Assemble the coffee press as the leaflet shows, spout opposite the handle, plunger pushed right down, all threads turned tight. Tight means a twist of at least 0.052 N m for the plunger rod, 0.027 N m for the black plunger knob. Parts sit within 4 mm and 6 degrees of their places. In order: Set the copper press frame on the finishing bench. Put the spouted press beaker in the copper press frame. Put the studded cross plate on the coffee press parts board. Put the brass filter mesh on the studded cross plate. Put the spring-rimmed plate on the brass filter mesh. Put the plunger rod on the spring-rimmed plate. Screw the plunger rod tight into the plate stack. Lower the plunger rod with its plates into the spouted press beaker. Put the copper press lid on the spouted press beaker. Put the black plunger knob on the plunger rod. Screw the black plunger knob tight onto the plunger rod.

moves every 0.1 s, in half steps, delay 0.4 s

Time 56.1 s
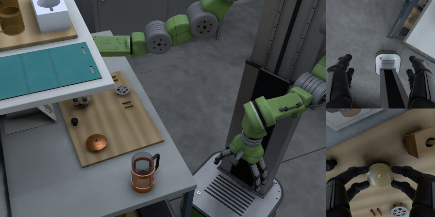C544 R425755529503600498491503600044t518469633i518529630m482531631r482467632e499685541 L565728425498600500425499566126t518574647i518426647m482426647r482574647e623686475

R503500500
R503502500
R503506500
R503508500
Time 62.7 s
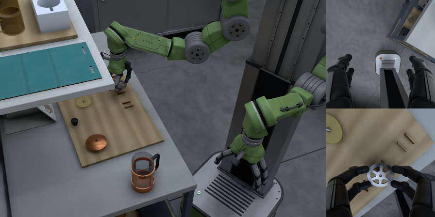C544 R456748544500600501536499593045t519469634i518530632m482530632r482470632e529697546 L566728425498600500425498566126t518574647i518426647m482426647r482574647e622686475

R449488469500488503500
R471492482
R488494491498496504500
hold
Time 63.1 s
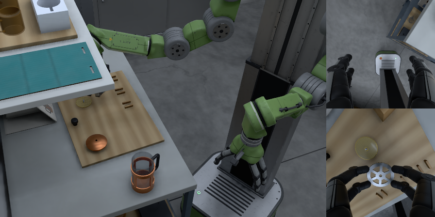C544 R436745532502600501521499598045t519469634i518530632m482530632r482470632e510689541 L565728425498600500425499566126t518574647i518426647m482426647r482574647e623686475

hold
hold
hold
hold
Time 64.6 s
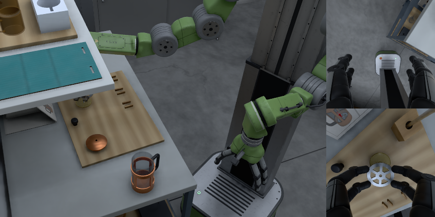C544 R427749529500600500517500599045t519469634i518530632m482530632r482470632e503686540 L566728425498600500425498566126t518574647i518426647m482426647r482574647e623686475

R504502499
Ri500498500
Rr500503499
hold
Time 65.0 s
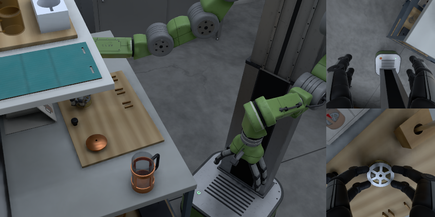C544 R425755529501600500517500599045t519469634i518530632m482530632r482470632e501686540 L566728425498600500425499566126t518574647i518426647m482426647r482574647e623686475

R501500502
R501502502
R503504500
R506506501i500498499
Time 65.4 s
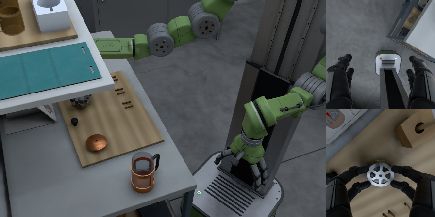C544 R425755529500600500517500599045t519469634i518530632m482530632r482470632e501686540 L566728425498600500425499566126t518574647i518426647m482426647r482574647e623686475

R506510501
R503498500
Rr500502500
hold
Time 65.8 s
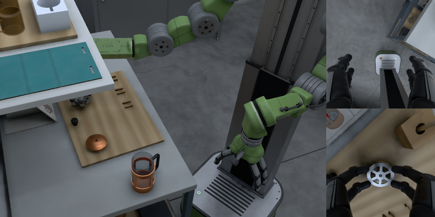C544 R425756529500600500517500599044t519469634i518530632m482530632r482470632e501686540 L566728425498600500425498566126t518574647i518426647m482426647r482574647e623686475

hold
hold
hold
R507480500
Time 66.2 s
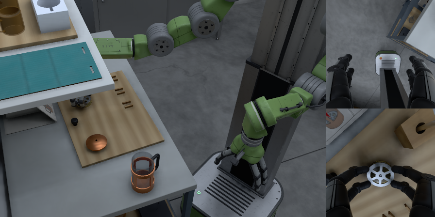C544 R425756529500600500517500599045t519469634i518530632m482529632r482470632e501686540 L565728425498600500425499566126t518574647i518426647m482426647r482574647e623686475

R510464500
R519456498
R528456497
R528462497
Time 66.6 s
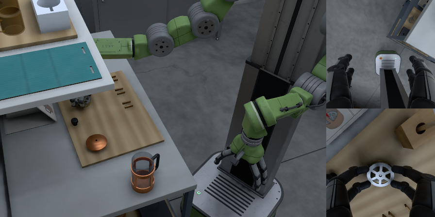C544 R425755529500600500517500599044t519469634i518530632m482529632r482470632e501686540 L566728425498600500425499566126t518574647i518426647m482426647r482574647e623686475

R522470496
R513482498
hold
R503498500
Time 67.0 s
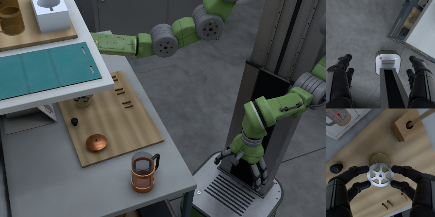C544 R430745529499600500517500599044t519469634i518530632m482529632r482470632e506687540 L566728425498600500425499566126t518574647i518426647m482426647r482574647e623686475

hold
hold
hold
hold
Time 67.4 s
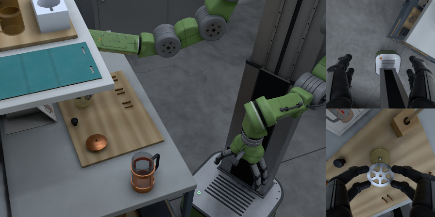C544 R431744528500600500517500599044t519469634i518530632m482529632r482470632e507687540 L566728425498600500425499566126t518574647i518426647m482426647r482574647e623686475

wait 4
R491510502500500503500
R480524503498500504500
R475534504496500505500
R476536505
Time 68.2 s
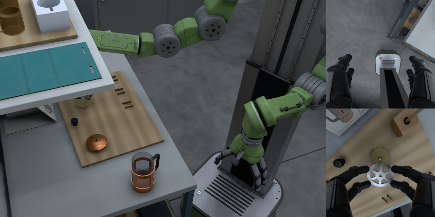C544 R431744529500600500517500599044t519469634i518530632m482529632r482470632e507687540 L566728425498600500425499566126t518574647i518426647m482426647r482574647e623686475

R487532502
R498526501500500503500
R503516500
hold
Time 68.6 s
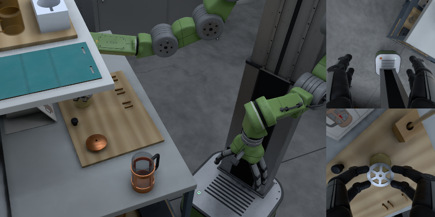C544 R426750529498600499517502599044t519469634i518530632m482529632r482470632e503687541 L566728425498600500425498566126t518574647i518426647m482426647r482574647e623686475

R503496500
hold
R503498500
R503500500
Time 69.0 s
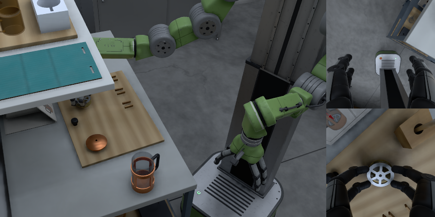C544 R425755529497600499517502599044t519469634i518530632m482529632r482470632e503688541 L566728425498600500425499566126t518574647i518426647m482426647r482574647e623686475

R503502500
R503504500
R503506500
R503506500
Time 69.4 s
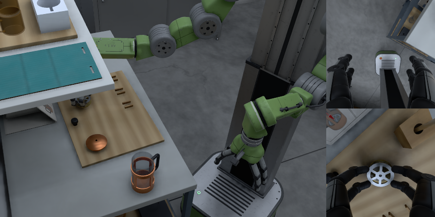C544 R425755529497600499517502599044t519469634i518530632m482529632r482470632e503688541 L566728425498600500425499566126t518574647i518426647m482426647r482574647e623686475

R503506500
R503508500
R503508500
hold
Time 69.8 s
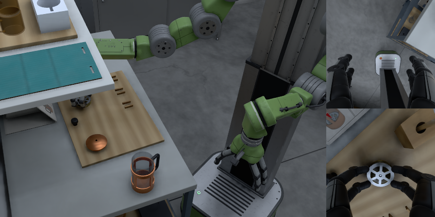C544 R425757529497600498517502599044t519469634i518530632m482529632r482470632e503688541 L566728425498600500425499566126t518574647i518426647m482426647r482574647e623686475

hold
Rt500501498m500499500
Rt500501500i500499500r500501500
Rt500499501i500501501m500501500r500499501
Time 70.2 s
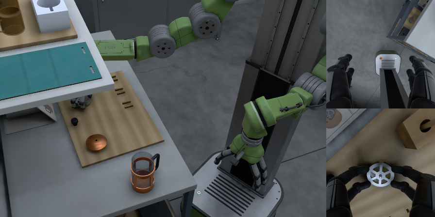C544 R425758529497600498517502599044t519469634i518530632m482529632r482470632e503688541 L566728425498600500425498566126t518574647i518426647m482426647r482574647e623686475

Rt500499502i500502502m500502500r500498502
Rt500497504i500502504m500503500r500498504
Rt500498503i500502503m500502500r500498503
R503498500i500500501
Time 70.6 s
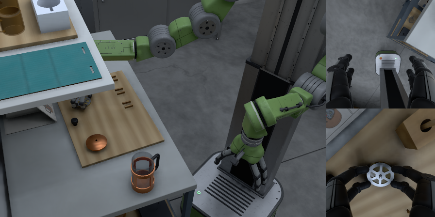C544 R425759529497600499517502599045t519469634i518530632m482530632r482469633e503688541 L566728425498600500425499566126t518574647i518426647m482426647r482574647e623686475

R504482502t500497501i500499499r500498502
R500458507500498500500
R493436530502488499500t500499499i500501499m500504503r500499499
R488430554503478498500i500502500m500503503
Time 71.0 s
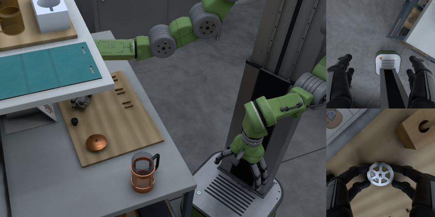C544 R425758530497600498517502599048t518468636i518532636m482532632r482468635e503688541 L566728425498600500425498566126t518574647i518426647m482426647r482574647e623686475

R485436569502474496500t500499498i500503500r500499498
R484446572502474496500
R488462557503478498500
R491476537502486499500r500499500
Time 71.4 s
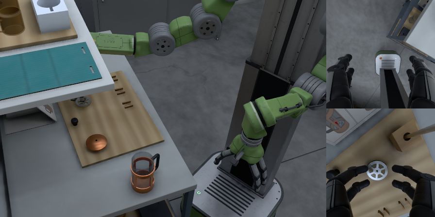C544 R423747535498600499508501600050t518466636i518532635m482535634r482467635e502685543 L566728425498600500425498566126t518574647i518426647m482426647r482574647e623686475

R496486518502492499500
R500492507
hold
hold
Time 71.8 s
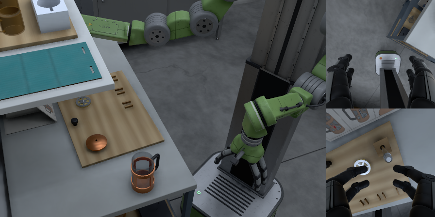C544 R420739548499600499492500600053t518465635i518534635m482535634r482466634e498679548 L566728425498600500425499566126t518574647i518426647m482426647r482574647e623686475

hold
R484498499t500506496i500495496m500494496r500505496
R465496497t500511496i500489496m500489496r500511496
R459496496t500510497i500489497m500489497r500511497
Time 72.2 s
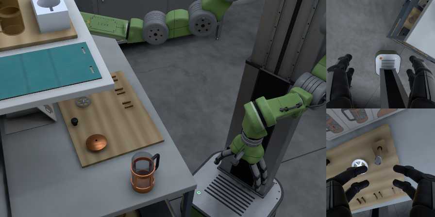C544 R420738548500600500491500600053t518465635i518534635m482535634r482465635e497678548 L566728425498600500425498566126t518574647i518426647m482426647r482574647e623686475

R464498495t500506499i500491499m500490499r500510499
R480496497t500504500i500490500m500489500r500511500
Rt500506500i500495500m500495500r500505500
Ri500495500m500495500r500505500
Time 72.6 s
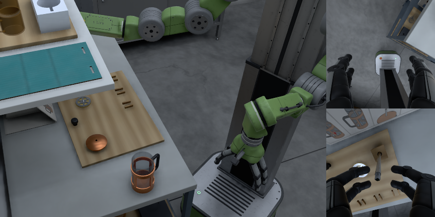C544 R413738548500600500491500600034t518475631i518525631m482526631r482474631e491673548 L566728425498600500425498566126t518574647i518426647m482426647r482574647e623686475

Rt500502500
Rt500502500
Rt500499500
R502500499t500502498i500495498m500495498r500505498
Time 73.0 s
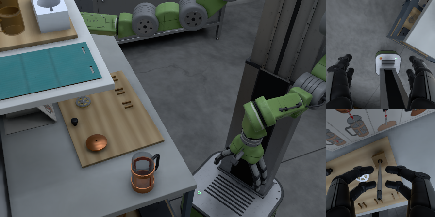C544 R410738548500600500491500600020t518481631i518517631m482517631r482483631e488671548 L566728425498600500425499566126t518574647i518426647m482426647r482574647e623686475

R502500499t500502500i500499500m500499500r500501500
Rt500503499i500497499m500497499r500502499
Rt500502501i500502501m500502501r500498501
hold
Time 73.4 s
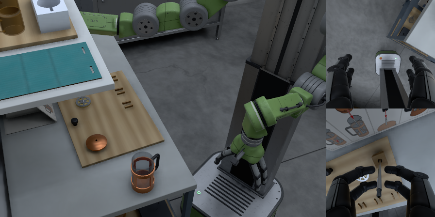C544 R410738548500600500491500600014t518483630i518513630m482513630r482487630e488671548 L566728425498600500425499566126t518574647i518426647m482426647r482574647e623686475

hold
Rt500505500i500495500m500495500r500505500
Ri500495500m500495500r500505500
Rt500505500i500495500m500495500r500505500
Rt500504500i500495500m500495500r500505500
Rt500499500i500499500m500495500r500505500
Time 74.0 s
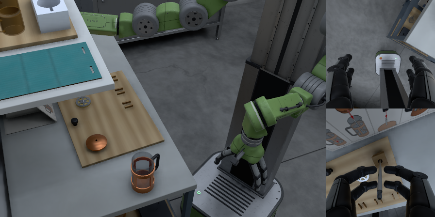C544 R410738548500600500491500600013t518486631i518515631m482514631r482486631e488671548 L566728425498600500425499566126t518574647i518426647m482426647r482574647e623686475

Rt500500499i500498499m500499499r500501499
Rt500504497i500493495m500495496r500505496
Rt500508494i500488492m500490492r500510492
Rt500510493i500485490m500487491r500513491
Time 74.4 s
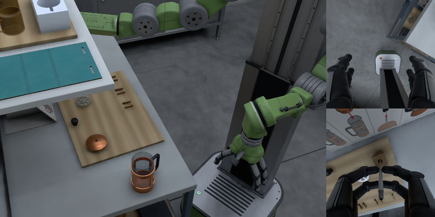C544 R410738548500600500491500600003t518491631i518510631m482508631r482492631e488671548 L566728425498600500425499566126t518574647i518426647m482426647r482574647e623686475

Rt500509494i500486491
R503486500t500509495m500487492r500513492
R503466500
R504452502
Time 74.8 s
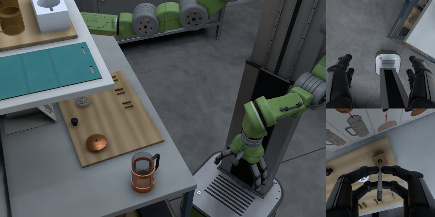C544 R410738548500600500491500600001t518491630i518508630m482506629r482494629e488671548 L566728425498600500425499566126t518574647i518426647m482426647r482574647e623686475

R506448501
R506452501
R503460500
R513476498499500498500
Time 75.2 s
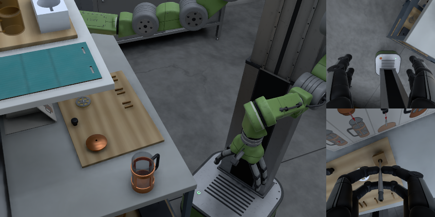C544 R410734548500600500491500600001t519491630i518508630m482506629r482494629e488669548 L566728425498600500425499566126t518574647i518426647m482426647r482574647e623686475

R530490490
R550508483
R568522477
R569526475
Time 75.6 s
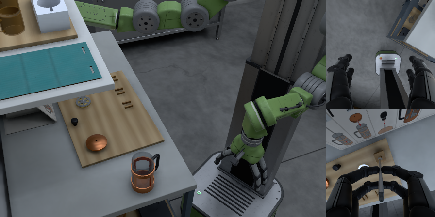C544 R410725548500600500491500600001t519492630i518508630m482506629r482494629e489667548 L566728425498600500425499566126t518574647i518426647m482426647r482574647e623686475

R554520482
R533512490
R516508495
R506502498
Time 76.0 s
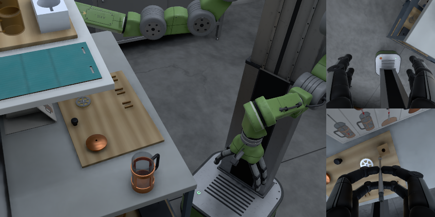C544 R421728544499600500491500600001t519492630i518508630m482506629r482494629e500677546 L566728425498600500425499566126t518574647i518426647m482426647r482574647e623686475

hold
hold
hold
hold
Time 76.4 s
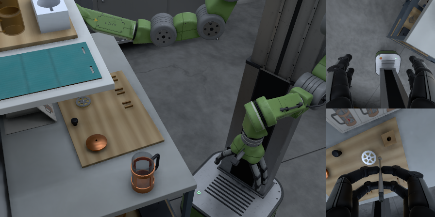C544 R427731542500600500491500600001t519492630i518508630m482506629r482494629e503679545 L566728425498600500425499566126t518574647i518426647m482426647r482574647e623686475

hold
hold
R503496500
hold
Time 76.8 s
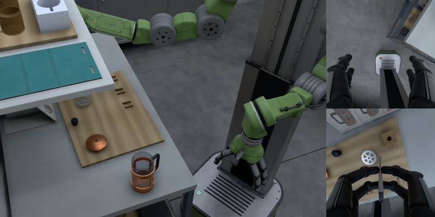C544 R427731542500600500491500600001t519492630i518508630m482506629r482494629e503679545 L566728425498600500425499566126t518574647i518426647m482426647r482574647e623686475

hold
hold
hold
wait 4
R507500482502500499500
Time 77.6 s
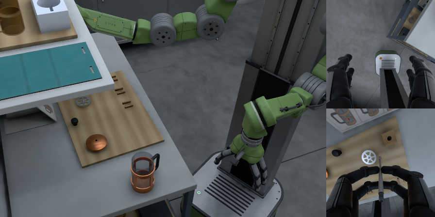C544 R427730542500600500491500600001t519492630i518508630m482506629r482494629e503679545 L566728425498600500425499566126t518574647i518426647m482426647r482574647e623686475

R508502464
R508502454503500498500
R508502454503500498500
R508506464502500496500
R506510478
R503508490
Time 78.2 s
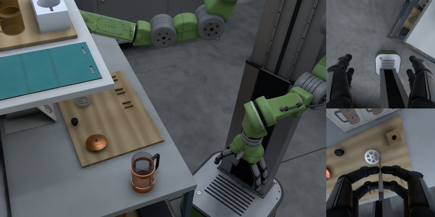C544 R428731535502600501491499600001t519492630i518508630m482506629r482494629e503679542 L566728425498600500425499566126t518574647i518426647m482426647r482574647e623686475

R503502498
hold
hold
hold
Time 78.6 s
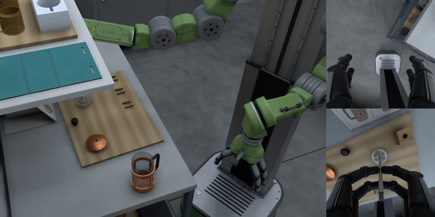C544 R428733530504600502491498600001t519492630i518508630m482506629r482494629e502679540 L566728425498600500425499566126t518574647i518426647m482426647r482574647e623686475

R503500500
R503502500
R503504500
R503504500
R503506500
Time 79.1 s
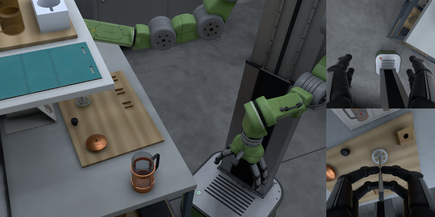C544 R429733530503600502491498600001t519492630i518508630m482506629r482494629e503679540 L566728425498600500425499566126t518574647i518426647m482426647r482574647e623686475

R503504500
R503502500
hold
hold
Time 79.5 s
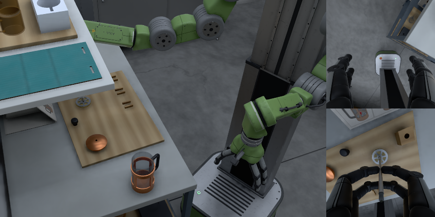C544 R428735530504600502491498600001t519492630i518508630m482506629r482494629e503680540 L566728425498600500425499566126t518574647i518426647m482426647r482574647e623686475

R504504499498500504500
R504506499496504508500
R506506498496522505500
R504506495498548501500
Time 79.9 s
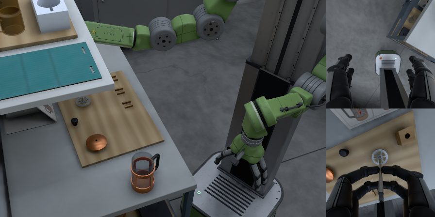C544 R429735530503600502491498600001t519492630i518508630m482506629r482494629e503680540 L566728425498600500425498566126t518574647i518426647m482426647r482574647e623686475

R499504488500578500500
R496504485500602500500
R495504486499612498500
R493504488497616500500
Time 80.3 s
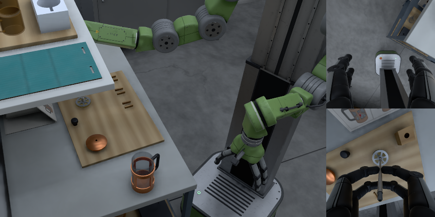C544 R429736529499600500502500600001t519491630i518508630m482506629r482494629e505683540 L566728425498600500425498566126t518574647i518426647m482426647r482574647e623686475

R490504490497616500500
R488504494499614498500
R486504498499614498500
R486504501498616501500
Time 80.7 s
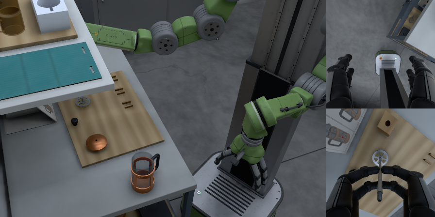C544 R428736526499600500569500573001t519491630i518508629m482506629r482494629e503684539 L566728425498600500425498566126t518574647i518426647m482426647r482574647e623686475

R486504505498616501500
R489504508498616501500
R491504512497614500500
R494504515497614500500
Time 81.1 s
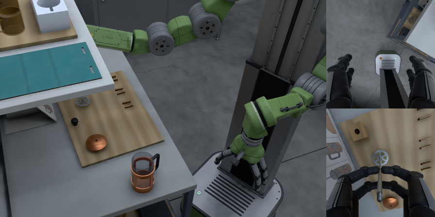C544 R424736525500600500600500497001t519491630i518508629m482506629r482494629e499684538 L566728425498600500425498566126t518574647i518426647m482426647r482574647e623686475

R495504516500614500500
R499504518500616500500
R502504519498616501500
R506504518498616501500
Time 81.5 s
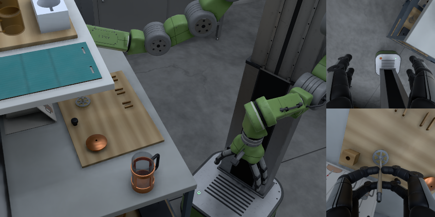C544 R421736526500600500564500423001t519491630i518508629m482506629r482494629e497684539 L566728425498600500425498566126t518574647i518426647m482426647r482574647e623686475

R510504517500614500500
R512504516500616500500
R515504514500616500500
R518504511498616501500
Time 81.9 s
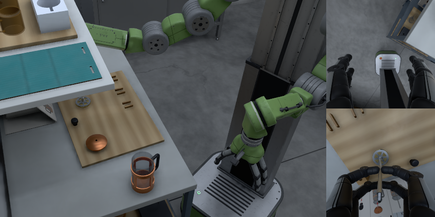C544 R420736530500600500485500401001t519491630i518508629m482506629r482494629e496685540 L566728425498600500425498566126t518574647i518426647m482426647r482574647e623686475

R520504507500614500500
R521504504500614500500
R520504500500614500500
R520504497500612500500
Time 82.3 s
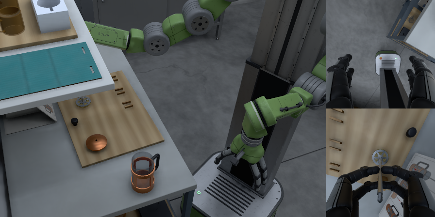C544 R422736533500600500416500446001t519491630i518508629m482506629r482494629e498688541 L566728425498600500425498566126t518574647i518426647m482426647r482574647e623686475

R516504495500592500500
R512504493500566500500
R509504496499536498500
R506504498499514498500
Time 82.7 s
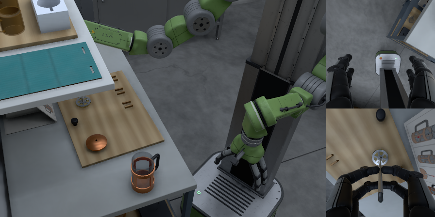C544 R426736534499600500403499526001t519491630i518508629m482506629r482494629e501691542 L566728425498600500425498566126t518574647i518426647m482426647r482574647e623686475

hold
hold
R503498500500500500500
hold
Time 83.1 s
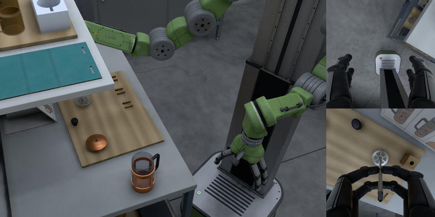C544 R427736533499600500422499562001t519492630i518508629m482506629r482494629e502692542 L566728425498600500425498566126t518574647i518426647m482426647r482574647e623686475

hold
hold
R503498500
hold
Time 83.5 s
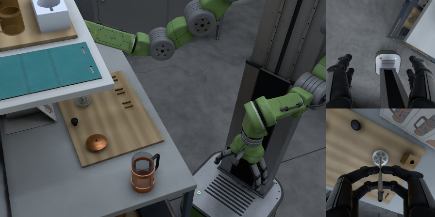C544 R427736533499600500422499563001t519491630i518508630m482506629r482494629e502692542 L566728425498600500425499566126t518574647i518426647m482426647r482574647e623686475

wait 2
Rt500509494i500487493m500488492r500512492
Rt500504498i500493497m500495497r500505497
Rt500499500i500499500m500501500r500499500
Ri500501500m500502500r500498500
R503498500t500498500i500502500m500503500r500497500
Rt500498500i500502500m500503500r500497500
Rt500497500i500503500m500504500r500496500
Rt500496500i500504500m500506501r500494501
